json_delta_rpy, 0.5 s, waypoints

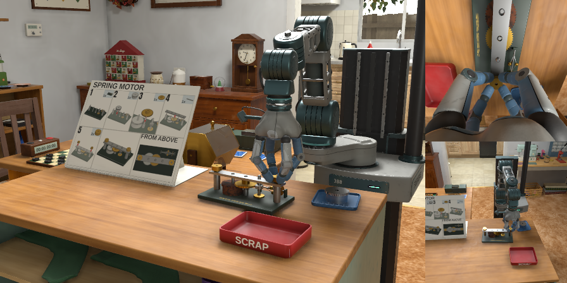R 575 -51 84, 0 0 -100, -71 71 0, 20, tips 0 -19 157, 20 0 157, 0 20 157, -20 0 157. Base. Camera 1602 384 423, -84 -50 -23, -51 86 -1

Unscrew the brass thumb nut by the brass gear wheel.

{"arm": {"position": {"x": -1.6, "y": 0.3, "z": 1.4}, "rotation": {"roll": -0.1, "pitch": 0.1, "yaw": 23.5}, "grip": 0.24, "thumb": {"thumb_x": 0.0, "thumb_y": -9.6, "thumb_z": 0.4}, "index": {"index_x": 8.4, "index_y": 0.0, "index_z": 0.3}, "middle": {"middle_x": 0.0, "middle_y": 8.2, "middle_z": 0.2}, "ring": {"ring_x": -8.9, "ring_y": 0.0, "ring_z": 0.4}}}
